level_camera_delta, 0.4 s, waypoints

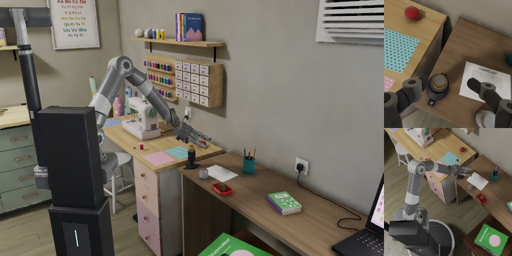R -8 718 1852, 45 75 49, 81 -10 -58, 66, tips 0 -45 176, 30 125 157, 0 44 178, -30 124 157. Base. Camera 902, 0 32 95, 100 1 0

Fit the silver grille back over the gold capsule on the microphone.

R517505467478448495504t500498500i500500500m500502500r500500500 B500500500
